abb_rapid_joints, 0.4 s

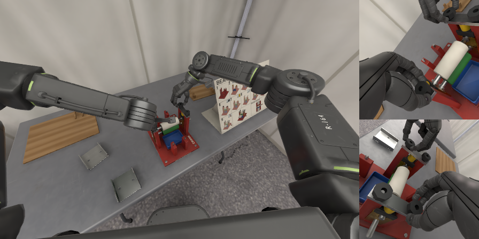R joints 92 26 -97 69 128 -69 -70, 560 -53 929, 0 0 -100, -24 97 0, 22, tips 14 22 104, 20 56 105, 5 56 105, -8 34 56, -18 33 50. L joints 112 30 -116 130 59 -77 113, 440 66 927, 0 0 -100, -99 -10 0, 19, tips 12 -23 104, 20 -54 105, 5 -55 105, -8 -34 54, -18 -33 49. Torso joints 665. Base. Camera 132 -8 1330, 64 -6 -77, -9 -100 0
T_ROB_R: MoveAbsJ [92.0,25.9,-97.0,68.7,128.5,-69.0,-69.6], vmax, fine, tool0;
T_ROB_R: g_MoveTo 22.3;
T_ROB_R: Set_thumb [13.8,21.6,104.1];
T_ROB_R: Set_index [20.0,56.3,104.8];
T_ROB_R: Set_middle [5.0,56.5,104.6];
T_ROB_R: Set_ring [-8.3,34.0,55.7];
T_ROB_R: Set_little [-17.7,32.6,49.8];
T_ROB_L: MoveAbsJ [112.4,29.7,-116.5,130.4,58.6,-77.5,112.9], vmax, fine, tool0;
T_ROB_L: g_MoveTo 18.8;
T_ROB_L: Set_thumb [12.5,-23.0,104.2];
T_ROB_L: Set_index [19.8,-53.7,104.8];
T_ROB_L: Set_middle [5.2,-55.1,104.7];
T_ROB_L: Set_ring [-8.3,-33.6,54.4];
T_ROB_L: Set_little [-17.9,-33.1,49.2];
Set_torso [664.5];
Set_base [0.0,0.0,0.0];

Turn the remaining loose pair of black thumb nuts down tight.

T_ROB_R: MoveAbsJ [100.9,33.4,-109.1,88.8,113.5,-42.2,-22.7], vmax, fine, tool0;
T_ROB_R: g_MoveTo 4.0;
T_ROB_R: Set_thumb [15.1,46.1,95.0];
T_ROB_R: Set_index [18.1,46.4,101.8];
T_ROB_R: Set_middle [4.3,46.0,100.3];
T_ROB_R: Set_ring [-8.3,34.0,51.6];
T_ROB_R: Set_little [-16.9,33.6,46.3];
T_ROB_L: MoveAbsJ [117.9,42.0,-125.5,126.9,68.6,-36.4,48.2], vmax, fine, tool0;
T_ROB_L: g_MoveTo 2.4;
T_ROB_L: Set_thumb [14.1,-48.6,93.9];
T_ROB_L: Set_index [17.8,-41.8,100.6];
T_ROB_L: Set_middle [4.5,-43.6,99.4];
T_ROB_L: Set_ring [-8.3,-33.6,51.2];
T_ROB_L: Set_little [-17.0,-33.1,46.4];
